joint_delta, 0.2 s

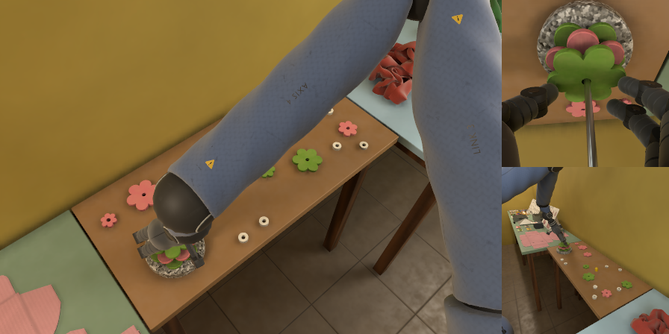R joints -22 124 10 132 -62 -15 107, 608 -560 93, 34 -32 -88, 77 63 7, 64, tips 0 -44 176, 15 48 178, -15 38 177. Torso joints 546. Base. Camera 378 -192 893, 8 -57 -82, -99 -13 0

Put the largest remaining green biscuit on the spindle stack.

R501501501501499502501515t500491501i500502499m500512501 B500500500
